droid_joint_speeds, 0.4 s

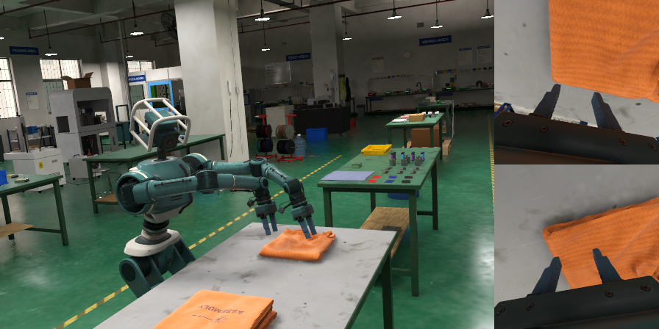R joints 98 -13 -108 67 -89 77 -98, 477 123 898, 22 -7 -97, 4 100 -7, 55. L joints 91 20 -102 62 86 -62 43, 657 119 898, 35 -9 -93, 4 100 -8, 55. Torso joints 362. Base. Camera 1299 -1587 1512, -46 87 -16, 89 46 -9

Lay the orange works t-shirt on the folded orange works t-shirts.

[0.00, 0.32, -0.01, 0.41, -0.11, -0.22, 0.11, 0.50, 0.01, -0.25, -0.09, -0.11, -0.17, -0.10, 0.24, 0.50, 0.000, 0.000, 0.000, 0.000]
